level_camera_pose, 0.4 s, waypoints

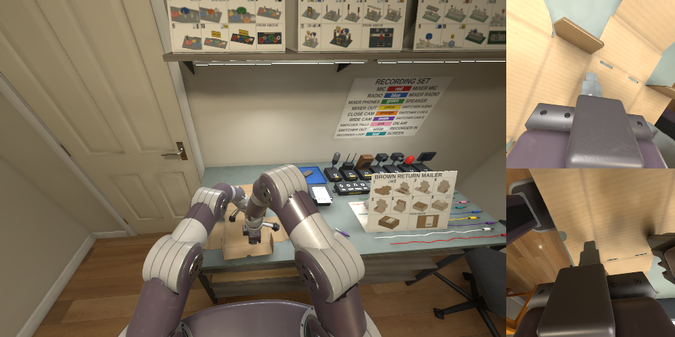R 3 737 375, -1 100 -1, -8 1 100, 0. L 20 773 511, 42 91 4, 40 -15 -90, 0. Base. Head -5 40. Camera 792, 0 64 77, 100 0 0
R501684344499600499492501600000 L505693378542591504540485410000 B500500500 E500500

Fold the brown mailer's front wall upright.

R502685340499600499490501599040 L505695377542591503540484410000
